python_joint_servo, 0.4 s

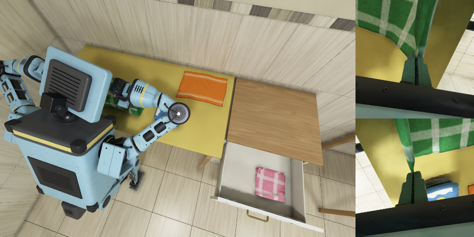R joints 152 46 -87 134 -68 92 -2, 362 -166 980, 14 0 -99, 99 0 14, 2. L joints 150 51 -84 136 113 -95 -3, 356 188 979, 13 0 -99, -99 0 -13, 3. Torso joints 301. Base. Camera -12 -561 1787, 41 13 -90, 29 -96 -1
right.servo_j([2.659, 0.810, -1.527, 2.342, -1.181, 1.610, -0.028])
right.gripper.move(0.002)
left.servo_j([2.612, 0.889, -1.470, 2.372, 1.964, -1.660, -0.056])
left.gripper.move(0.003)
torso.move(0.301)
base.move(0.000, 0.000, 0.000)

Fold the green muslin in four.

right.servo_j([2.646, 0.790, -1.535, 2.357, -1.157, 1.598, 0.035])
right.gripper.move(0.000)
left.servo_j([2.561, 0.922, -1.502, 2.425, 1.971, -1.637, -0.075])
left.gripper.move(0.000)
